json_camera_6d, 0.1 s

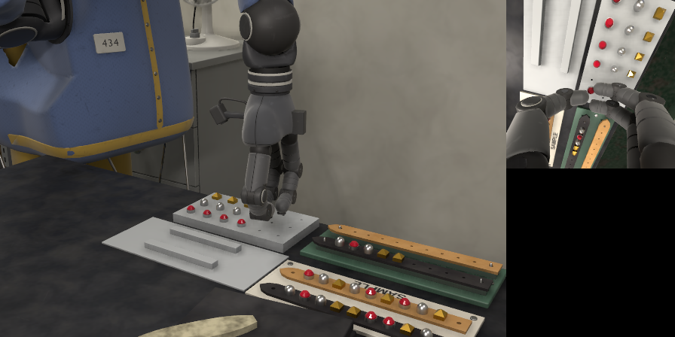R 24 63 895, 1 95 32, 36 -30 88, 3, tips 0 -14 159, 15 14 161, -15 9 159. Base. Camera 396, 0 -95 -32
{"arm": {"position": [0.024, 0.063, 0.895], "rotation": [-0.932, -0.108, 0.346, 0.362, -0.300, 0.882], "gripper": 0.003, "thumb": [0.000, -0.014, 0.159], "index": [0.015, 0.014, 0.161], "middle": [-0.015, 0.009, 0.159]}, "base": [0.000, 0.000, 0.000]}

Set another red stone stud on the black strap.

{"arm": {"position": [0.052, 0.064, 0.877], "rotation": [-0.919, -0.126, 0.374, 0.394, -0.294, 0.871], "gripper": 0.000, "thumb": [0.000, -0.011, 0.157], "index": [0.015, 0.010, 0.159], "middle": [-0.015, 0.009, 0.159]}, "base": [0.000, 0.000, -0.001]}
